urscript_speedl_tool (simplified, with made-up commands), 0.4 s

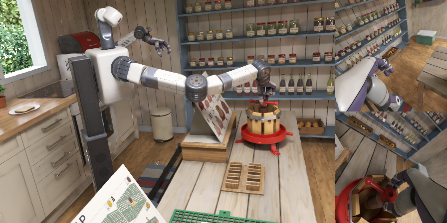R 440 504 1419, 0 100 2, 56 -1 83, 28, tips 15 24 124, 24 67 126, 6 67 125, -10 42 56, -22 42 51. L -53 301 2046, 34 91 -25, -77 12 -62, 58, tips 14 -10 125, 24 -84 125, 6 -83 125, -10 -40 66, -21 -39 60. Base. Camera 744, -4 34 94, 99 11 0

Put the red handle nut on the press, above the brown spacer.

right: speedl(in_tool([0.000, 0.000, 0.000, 0.00, 0.00, 0.00]), a=5)
right: rq_move(219)
right: set_thumb([0.000, 0.000, 0.000])
right: set_index([0.000, 0.000, 0.000])
right: set_middle([0.000, 0.000, 0.000])
right: set_ring([0.000, 0.004, -0.001])
right: set_little([0.000, 0.000, 0.000])
left: speedl(in_tool([0.000, 0.000, 0.000, 0.00, 0.00, 0.00]), a=5)
left: rq_move(99)
left: set_thumb([0.000, 0.000, 0.000])
left: set_index([0.000, 0.000, 0.000])
left: set_middle([0.000, 0.000, 0.000])
left: set_ring([0.000, 0.000, 0.000])
left: set_little([0.000, 0.000, 0.000])
set_base([0.000, 0.000, 0.000])
